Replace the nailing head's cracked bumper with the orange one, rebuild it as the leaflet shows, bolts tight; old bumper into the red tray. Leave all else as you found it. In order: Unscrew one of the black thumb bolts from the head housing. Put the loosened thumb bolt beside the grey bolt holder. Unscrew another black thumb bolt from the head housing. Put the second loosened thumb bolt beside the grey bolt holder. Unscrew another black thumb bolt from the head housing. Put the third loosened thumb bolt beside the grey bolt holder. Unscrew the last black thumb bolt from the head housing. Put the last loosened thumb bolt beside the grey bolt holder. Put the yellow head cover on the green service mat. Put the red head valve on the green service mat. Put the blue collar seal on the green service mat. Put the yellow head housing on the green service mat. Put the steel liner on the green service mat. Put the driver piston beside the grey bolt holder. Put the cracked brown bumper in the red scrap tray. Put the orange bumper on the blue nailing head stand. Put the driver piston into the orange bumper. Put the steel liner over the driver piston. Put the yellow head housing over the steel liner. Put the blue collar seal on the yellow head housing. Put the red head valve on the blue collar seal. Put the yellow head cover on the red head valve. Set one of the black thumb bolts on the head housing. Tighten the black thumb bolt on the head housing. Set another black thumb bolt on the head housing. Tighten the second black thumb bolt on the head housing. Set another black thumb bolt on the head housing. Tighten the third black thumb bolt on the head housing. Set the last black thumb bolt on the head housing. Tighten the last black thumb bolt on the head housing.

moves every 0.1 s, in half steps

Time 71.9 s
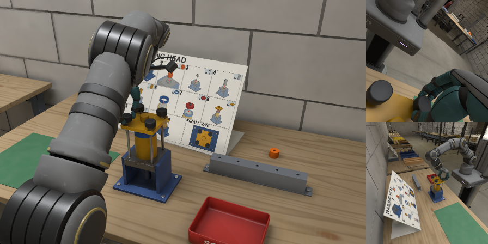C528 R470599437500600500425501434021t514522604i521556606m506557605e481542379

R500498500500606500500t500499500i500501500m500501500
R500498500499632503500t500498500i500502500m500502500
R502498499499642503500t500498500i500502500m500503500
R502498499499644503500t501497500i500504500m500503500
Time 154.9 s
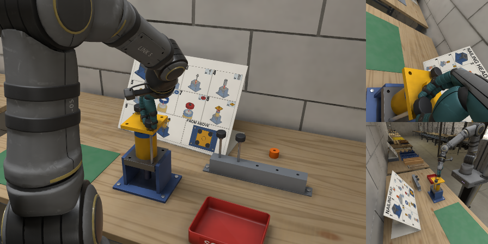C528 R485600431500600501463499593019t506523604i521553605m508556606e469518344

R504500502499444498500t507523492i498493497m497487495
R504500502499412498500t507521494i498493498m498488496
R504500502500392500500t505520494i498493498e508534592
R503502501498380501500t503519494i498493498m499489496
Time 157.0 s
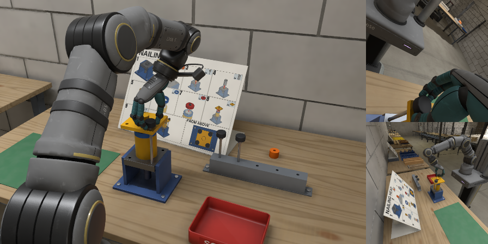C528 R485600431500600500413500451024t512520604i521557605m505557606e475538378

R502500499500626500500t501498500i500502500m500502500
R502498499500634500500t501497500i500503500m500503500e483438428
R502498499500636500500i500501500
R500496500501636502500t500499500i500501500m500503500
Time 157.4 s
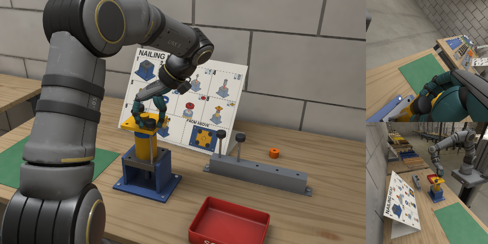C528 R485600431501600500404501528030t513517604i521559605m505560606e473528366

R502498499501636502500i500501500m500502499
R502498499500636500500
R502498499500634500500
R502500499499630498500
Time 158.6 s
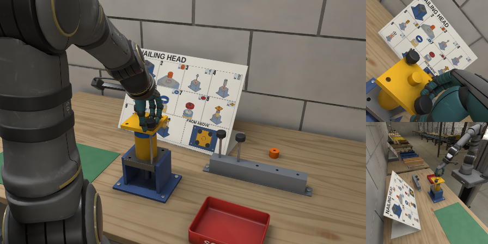C528 R485600430499600499545501589031t513517604i520561605m505561605e467517337

R504498502500588500500
R504498502500610500500
R502498503501628497500
R502498503501636497500
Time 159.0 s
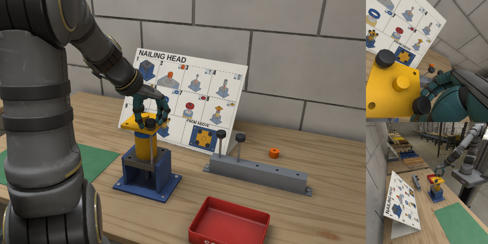C528 R485600431499600500590501544031t513517604i520561605m505561605e465518344

R501500502501638497500
R502500499500638500500e464546605
R501502497498638501500
R499500498498636501500
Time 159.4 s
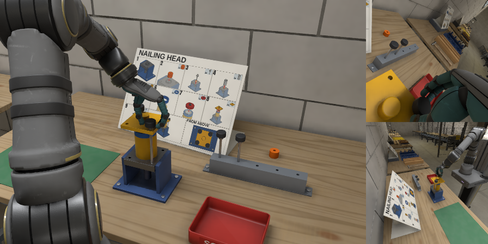C528 R485600431500600501593500464031t513517604i520561605m505561605e459525361

R500500500498622501500
R500500500498602501500
R500502500498566501500
R502500499498534501500
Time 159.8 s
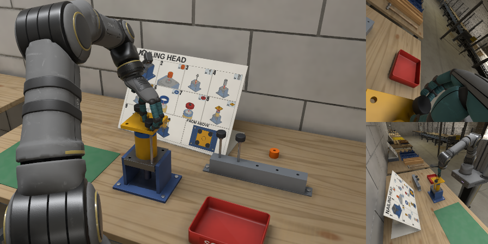C528 R485600431500600500560500420031t513517604i520561605m505561605e459534374

hold
R502498499500502500500
hold
hold
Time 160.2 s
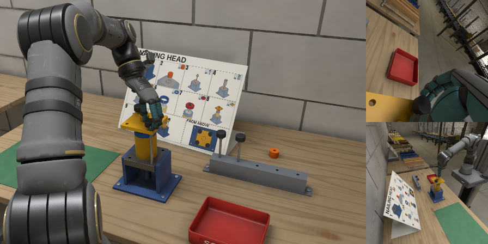C528 R485600431500600500558500418031t513517604i520561605m505561605e459535375

R503500501t500502500i500499500m500499500
R503500501500496500500t500505500i500496500m500496500
R503500501500492500500t500505500
R502500499500484500500t500505500i500496500m500496500
R502500499500462500500t500502500i500496500m500496500
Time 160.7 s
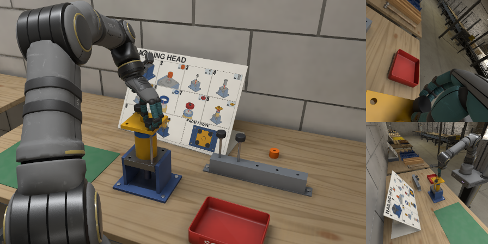C528 R485600431500600500561500421024t513521605i520558605m505558605e459535375

R502498499501436502500t500501500i500501500m500501500
R502498499501404502500t500507498i500499499m500498499
R502498499500380500500t500513496i500496498m500496498
R502498499500364500500t500517495i499493498m500493497
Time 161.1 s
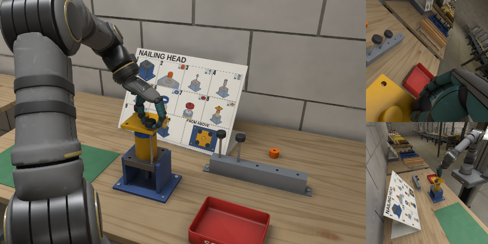C528 R485600431500600500591500459022t514522604i520557604m505557605e458527365

R502498499500358500500m500493498
R503498498500356500500i499494499
R503498498502358499500
R503498498502368499500
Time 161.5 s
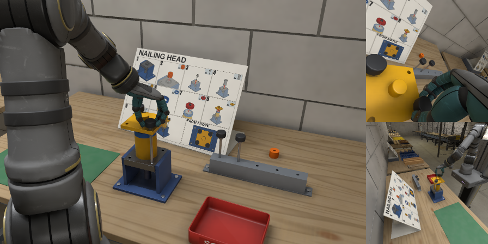C528 R485600431500600499591500542021t514523604i520556605m505557605e463519347

R503498498501380502500
R502500499501394502500
R503500501501410502500
R504500500500422500500
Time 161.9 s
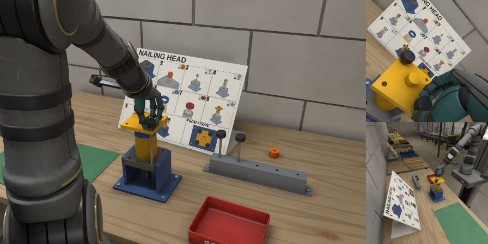C528 R485600431500600499545501589021t514524604i520557605m505557605e467517337

R504500500500430500500
R504500500500430500500
R503500501501428502500
R504500502501424502500
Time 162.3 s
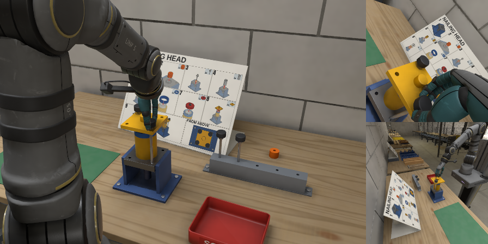C528 R485600430500600499505501600021t514524604i520557605m505557605e468517337

R504498502501420502500
R502498503501408502500t499514496
R502498503501388502500
R502498503501370502500
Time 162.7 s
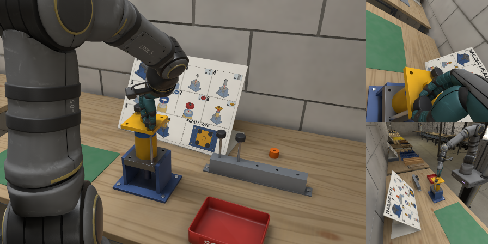C528 R485600430501600499454501589021t514523604i520556605m505557605e469519346

R502498503501358502500
R502498503499356503500e521556617
R501500502499354503500
R501500502498356501500
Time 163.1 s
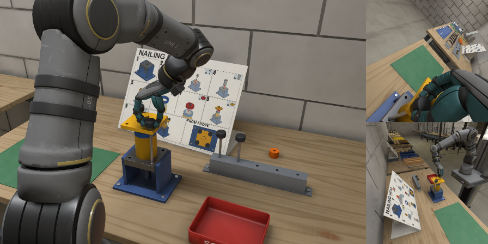C528 R485600431501600500403501524021t514523604i520556605m506557605e472527365

R500500500498356501500
R500498500498366501500
R500498500498384501500t498515495
R498498501498416501500
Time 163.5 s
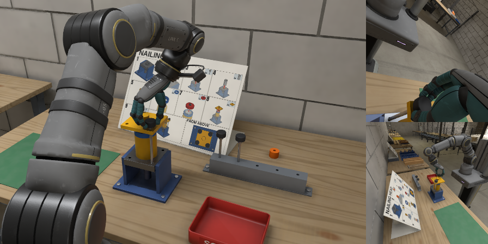C528 R486600431500600501415501447021t514523604i520556605m505557605e475537377

R498498501497454499500
hold
hold
R500498500500498500500
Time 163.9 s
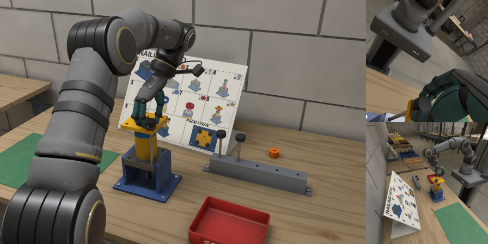C528 R485600431500600500428500431021t514523604i520556605m506557605e474540380

hold
hold
Rt497515496
R500498500499508498500t498508498i500497499m500497499
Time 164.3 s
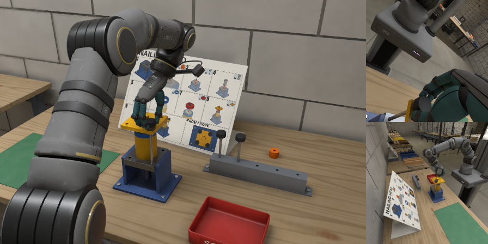C528 R486600431500600501428500430021t514523604i520556605m506557605e474540380

R500498500499520498500t501500500i500499500m500499500
R500500500500550500500t500499500i500501500m500501500
R500500500498586501500t500498500i500502500m500501500
R500498500500618500500t500499500i500503500m500503500
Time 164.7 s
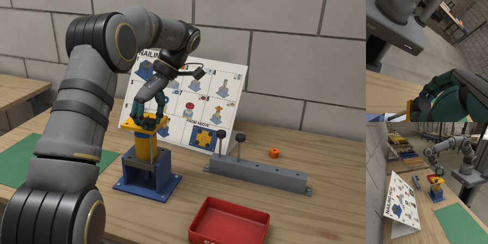C528 R485600431500600501413500450025t514521605i520558605m506558605e475537377

R502498499498632501500t500498500i500503500m500503500e488440432
R501498497500636500500i500501500
R501498497500636500500
R502498499500636500500
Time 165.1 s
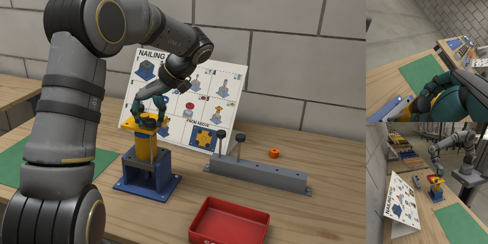C528 R485600431501600500404501527029t513519605i520560605m506561605e473527364

R502498499501636502500
R502498499501636502500
R502500499500636500500
R502500499499624498500t500499500
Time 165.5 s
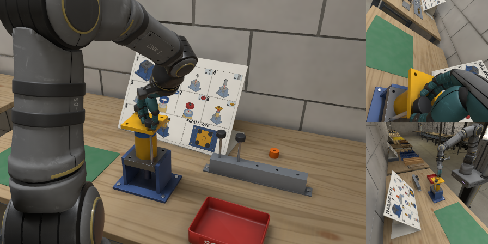C528 R485600431500600499454501589029t514519605i520560605m506561605e469519346

R503498501502602499500
R501496502503582498500
R501496502502572499500t499499500i500501500
R499498503502568499500
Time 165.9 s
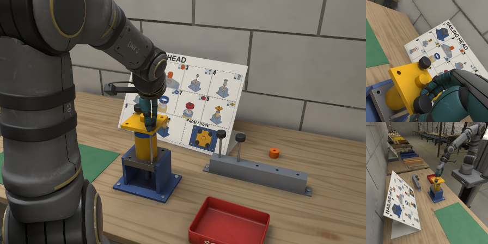C528 R485600430500600499508501600030t513518605i520560605m506561605e468517337

R500498504500570500500
R502498503502570499500
R502498503502572499500
R504498502502584499500
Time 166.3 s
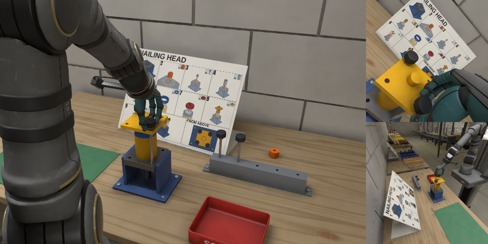C528 R485600430500600499547501588031t513517605i520561605m506561605e467517337

R504498502500606500500
R504498502499626498500
R502498503501636497500
R501500502501638497500
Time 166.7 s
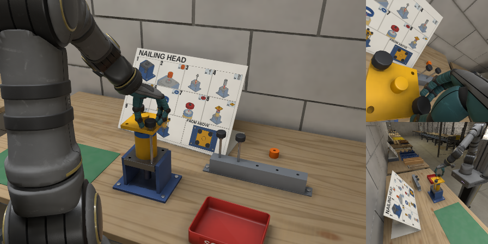C528 R485599431499600500588501548031t513517605i520561605m506561605e464519347

R500502500499638498500e464542605
R502502499500638500500
R499500498498638501500
R500500500500626500500
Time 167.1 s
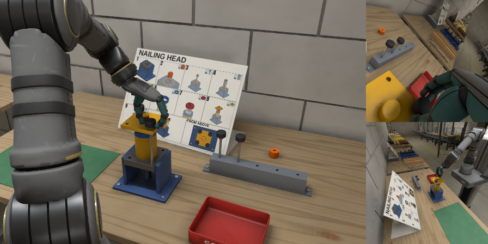C528 R485599431500600501591500458031t513517605i520561605m506561605e459527365

R500500500498606501500
R502502499498574501500
R502500499498540501500
hold
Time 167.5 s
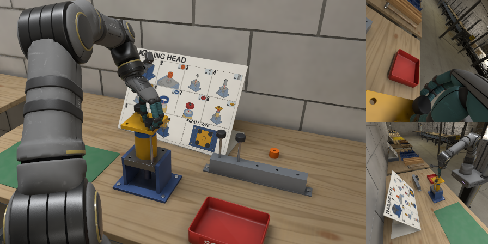C528 R485600431500600500559500419031t513517605i520561605m506561605e459535375

hold
hold
Rt500501500
Rt500506500i500496500m500495500
R502500499500496500500
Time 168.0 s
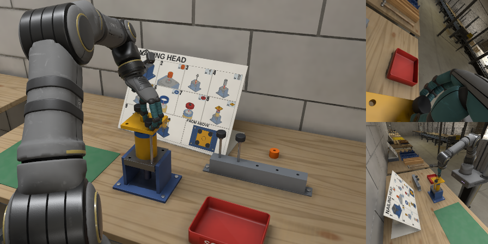C528 R485599431500600500558500418026t513520605i520559605m506558605e459535375

R502500499500492500500t500505500m500495500
R502500499500484500500t500500499i500496500m499500500
R502500499500462500500t500503499i499500500m500499499
R503500501500436500500t500510498i499497500m500496499
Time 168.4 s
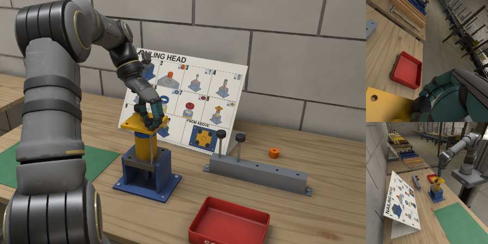C528 R485600431500600500569500427023t513521604i520557605m505557605e459533373

R502498499500404500500t501516496i499495499m500493498
R502498499501380502500t501517495i499493498m500492497
R502498499501364502500i499493498m500492497
R503498501500358500500m500492497
